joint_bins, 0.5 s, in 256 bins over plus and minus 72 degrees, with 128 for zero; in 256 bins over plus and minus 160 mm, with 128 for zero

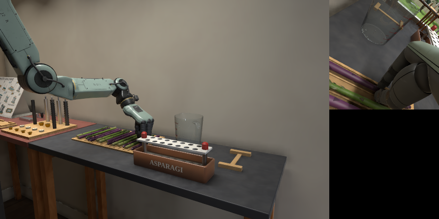R joints 44 17 69 -39 -85 89, 367 -459 28, -2 -3 -100, -64 -77 3, 0, tips 19 41 149, 22 64 151, 8 52 86, -13 49 77. Torso joints 771. Base. Camera -639 -500 354, 98 -5 -18, -5 -100 0

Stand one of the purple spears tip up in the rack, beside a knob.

130 128 130 128 127 125 0 128 128 128 128 129 128 128 128 123 128 129 124 128 128 128 128
